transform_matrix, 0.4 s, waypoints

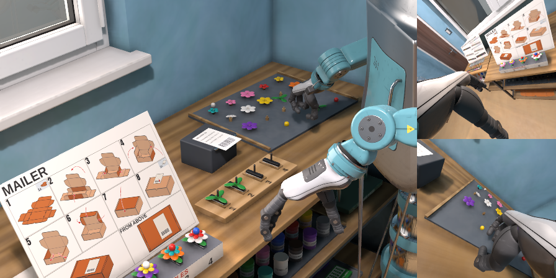R 189 -427 67, -2 1 -100, 43 -90 -2, 17, tips 17 24 107, 17 69 108, 7 44 74. L 409 387 294, 0 0 -100, -99 12 0, 96, tips 15 12 123, 21 -106 124, 4 -106 125. Base. Camera 654 1257 971, -9 -87 -49, -99 13 -4
right matrix: 0.901 0.433 -0.022 0.189 0.433 -0.901 0.008 -0.427 -0.017 -0.017 -1.000 0.067; gripper: 0.017; thumb: 0.017 0.024 0.107; index: 0.017 0.069 0.108; middle: 0.007 0.044 0.074
left matrix: -0.118 -0.993 0.002 0.409 -0.993 0.118 0.004 0.387 -0.005 -0.001 -1.000 0.294; gripper: 0.096; thumb: 0.015 0.012 0.123; index: 0.021 -0.106 0.124; middle: 0.004 -0.106 0.125
base: 0.000 0.000 0.000

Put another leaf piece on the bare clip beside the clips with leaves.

right matrix: 0.985 0.175 0.000 0.103 0.175 -0.985 0.003 -0.569 0.001 -0.003 -1.000 0.048; gripper: 0.018; index: 0.017 0.070 0.108
